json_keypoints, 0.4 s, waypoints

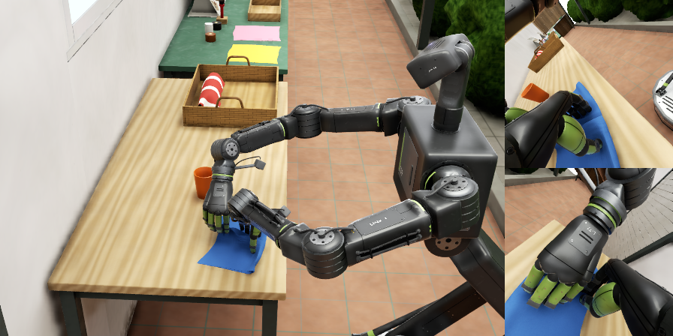R 575 -25 46, -1 0 -100, 13 99 0, 0, tips 16 33 124, 21 48 125, 5 47 125, -13 47 122, -27 49 109. L 490 -12 17, 0 -2 -100, 12 99 -2, 56, tips 15 -12 125, 21 -83 126, 4 -84 125, -13 -82 121, -27 -84 109. Base. Camera 476 1349 1061, 1 -86 -51, -100 -2 1
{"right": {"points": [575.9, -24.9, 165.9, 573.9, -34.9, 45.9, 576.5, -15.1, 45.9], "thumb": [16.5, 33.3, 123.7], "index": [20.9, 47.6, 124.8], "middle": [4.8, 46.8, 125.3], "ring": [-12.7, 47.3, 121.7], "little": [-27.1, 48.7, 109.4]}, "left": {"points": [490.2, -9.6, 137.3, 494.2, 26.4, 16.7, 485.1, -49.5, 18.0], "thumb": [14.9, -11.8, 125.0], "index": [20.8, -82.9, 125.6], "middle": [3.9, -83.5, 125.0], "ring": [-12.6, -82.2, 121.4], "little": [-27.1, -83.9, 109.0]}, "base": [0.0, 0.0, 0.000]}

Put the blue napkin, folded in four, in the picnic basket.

{"right": {"points": [575.6, -24.9, 166.2, 573.7, -34.9, 46.3, 576.3, -15.1, 46.2], "thumb": [19.6, 70.1, 105.5], "index": [18.4, 26.6, 113.8], "middle": [5.1, 36.5, 119.8], "ring": [-12.7, 47.8, 121.7]}, "left": {"points": [491.2, -9.2, 153.9, 494.0, 17.3, 33.2, 487.0, -41.9, 34.7], "thumb": [15.2, -17.5, 124.4], "index": [20.8, -75.9, 125.5], "middle": [3.9, -76.6, 125.2], "ring": [-12.6, -76.7, 121.4], "little": [-27.1, -78.4, 108.9]}, "base": [0.1, -0.2, 0.000]}
